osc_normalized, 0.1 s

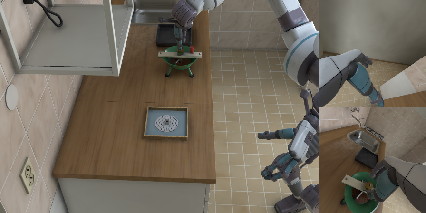R 541 -578 155, 2 0 -100, -53 -85 -1, 42, tips 21 27 153, 34 89 154, 9 89 155. L 622 200 219, 67 -45 -59, -45 -88 17, 119, tips 21 14 152, 30 -130 154, 6 -130 154. Base. Camera 1248 831 1216, -28 -67 -68, -91 41 -3

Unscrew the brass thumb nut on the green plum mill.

[-0.003, -0.001, 0.003, -0.007, 0.002, -0.326, 0.29, 0.000, 0.000, 0.000, 0.000, 0.000, 0.000, 0.000, 0.000, 0.000, 0.000, 0.000, 0.000, 0.000, 0.000, 0.000, -1.00, 0.000, 0.000, 0.000, 0.000, 0.000, 0.000, 0.000, 0.000, 0.000, 0.000, 0.000, 0.000]
